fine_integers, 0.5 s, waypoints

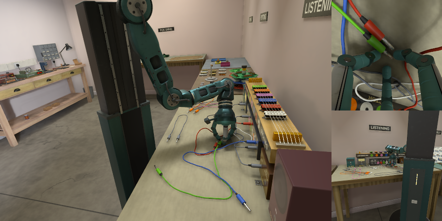R 248 281 17, -6 3 -100, -62 78 6, 28, tips 0 -22 152, 20 11 153, -19 11 152. Base. Camera 676 -410 505, -71 59 -38, 67 74 -10
24753,28134,1657,10163,-29174,-760,2802,0,-2191,15219,1969,1137,15255,-1930,1115,15229,0,0,0

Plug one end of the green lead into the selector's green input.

24658,28136,1449,10224,-29129,-808,1624,0,-1626,15220,1280,728,15266,-1394,836,15235,1,0,1
